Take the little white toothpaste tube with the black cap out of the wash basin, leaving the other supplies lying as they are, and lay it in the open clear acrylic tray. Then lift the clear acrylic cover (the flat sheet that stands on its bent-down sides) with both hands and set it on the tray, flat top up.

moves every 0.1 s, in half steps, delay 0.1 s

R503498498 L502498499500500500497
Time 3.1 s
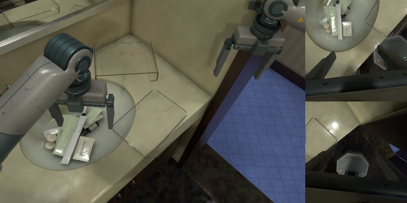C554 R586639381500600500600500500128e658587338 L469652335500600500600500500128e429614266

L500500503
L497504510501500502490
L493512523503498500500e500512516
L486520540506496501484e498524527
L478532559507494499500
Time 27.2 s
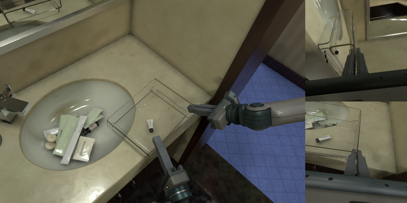C554 R558688379441564549564500577005e680623347 L523679340465500594500400500005e491688213

L502498499500500500500
hold
hold
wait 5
R502500499500500500527 L502498499500500500527
hold
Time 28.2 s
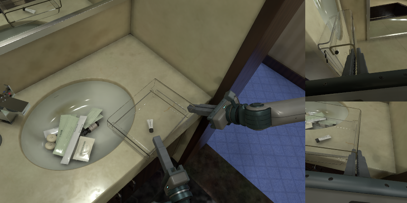C554 R558688379441564549564500577005e680623347 L523679340465500594500400500005e492688213

hold
hold
L502498496
R505494491 L504498486500502500500
R513490484 L510498471
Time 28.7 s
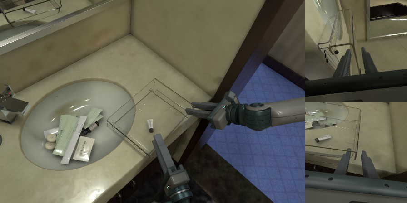C554 R558688379441564549564500577032e680623347 L523679340465501594500400500032e492688213

R530484474 L517500448
R544480462 L527498428
R556478455 L530498415
R555478454 L533496413
R546482461 L527498428
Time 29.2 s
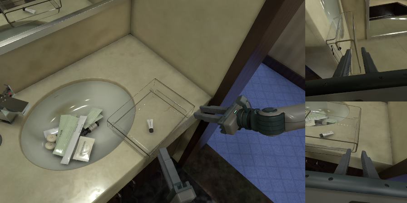C554 R566685372441564549564500577032e687622345 L528679326466501594500400501032e493684203

R532486472 L520498448
R516492485 L510500471
hold
hold
hold
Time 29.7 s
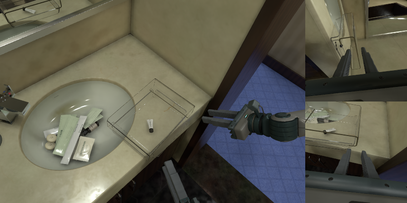C554 R572683367441564549564500577032e694621342 L531679318466501594500400501032e495680194

R500498497
hold
L498500497
R498500497
L498500497
L499500498
R500498497
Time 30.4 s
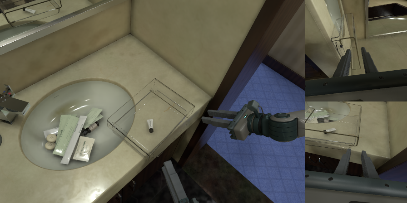C554 R571683367441564549564500577032e694621343 L531679318466501594500400500032e494680194

hold
hold
hold
hold
hold
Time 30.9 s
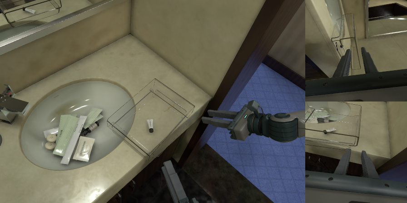C554 R571683367441564549564500577032e693621343 L531679318466501594500400501032e494680194

hold
hold
hold
hold
hold
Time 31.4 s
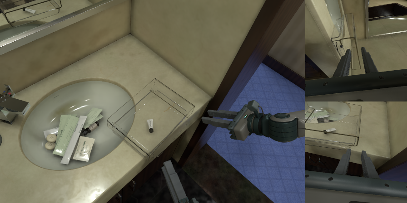C554 R571683367441564549564500577032e693621343 L531679318466501594500400501032e494680194

done
